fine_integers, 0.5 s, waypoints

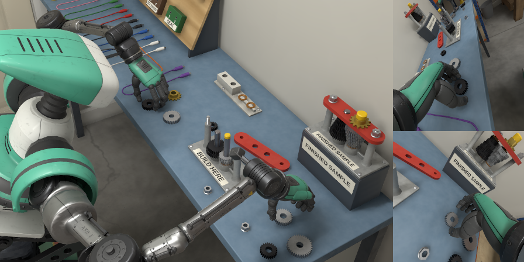R 652 -372 40, 2 0 -100, 95 32 2, 58, tips 15 10 125, 21 83 126, 4 83 126, -12 83 122, -27 86 109. L 442 144 15, 1 -2 -100, -58 81 -3, 53, tips 15 -11 124, 21 -80 126, 4 -79 125, -12 -80 122, -27 -81 110. Base. Camera 206 -1052 1001, 23 70 -67, 95 -31 1
65151,-37196,3951,18297,25361,243,5791,1496,1026,12456,2091,8315,12578,408,8319,12558,-1205,8311,12160,-2748,8579,10948,44243,14447,1523,-9576,29854,-431,5303,1535,-1148,12431,2111,-7958,12565,361,-7945,12504,-1228,-8013,12185,-2740,-8144,10954,0,0,0

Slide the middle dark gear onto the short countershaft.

65201,-37183,3953,18278,25379,254,5788,1509,990,12457,2088,8335,12578,408,8328,12555,-1201,8258,12161,-2736,8577,10948,44210,14450,1480,-9554,29841,-544,2284,1562,-2275,12424,2116,-6779,12528,456,-7063,12527,-1227,-6550,12184,-2749,-6792,10952,-1,-8,3
